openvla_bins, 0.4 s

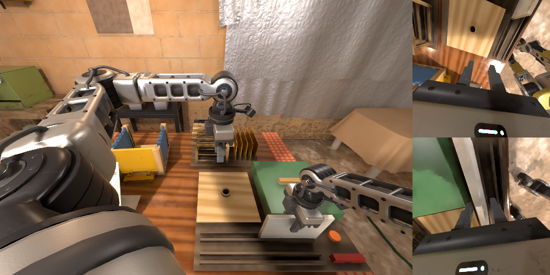R 274 269 489, 0 82 58, 0 58 -82, 40. L 41 51 475, 0 81 58, 8 58 -81, 34. Base. Head 46 35. Camera 646, 0 -81 -58

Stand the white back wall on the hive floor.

128 135 133 128 128 128 93 128 128 128 128 128 128 78 128 128 128 128 128
